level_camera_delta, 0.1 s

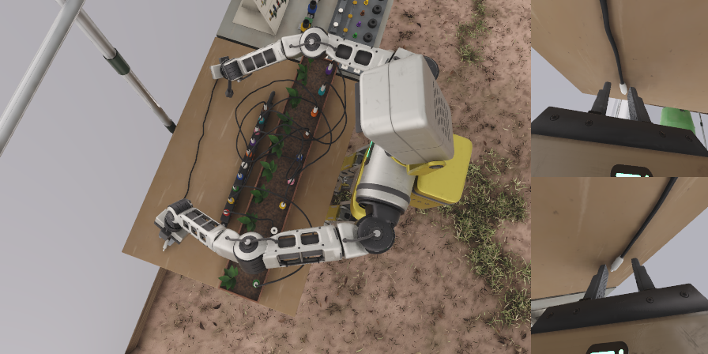R -179 1113 665, -35 80 48, -92 -19 -36, 42. L -350 1105 4, -43 82 -39, 77 10 -63, 31. Base. Camera 1135, 0 98 20, 100 0 0

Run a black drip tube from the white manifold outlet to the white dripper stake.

R500506500500499499500 L502510502500501500500
